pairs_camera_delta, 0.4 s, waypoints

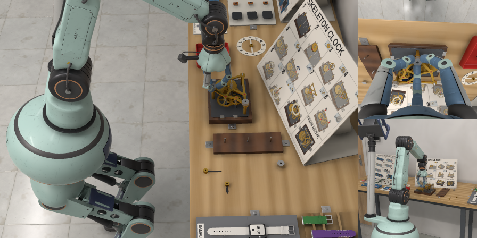R 104 -102 1734, 4 66 75, 47 -67 57, 14, tips 0 -15 146, 14 7 147, -13 7 147. Base. Camera 1315, -4 -66 -75

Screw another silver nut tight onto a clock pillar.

position x=-1 y=+0 z=+0 rotation rx=+2.1 ry=+36.7 rz=+41.3 grip=-13 thumb thumb_x=+0 thumb_y=+10 thumb_z=-5 index index_x=-15 index_y=-7 index_z=-8 middle middle_x=+15 middle_y=-7 middle_z=-8 | base forward=+0 left=+0 turn_left=+0.0
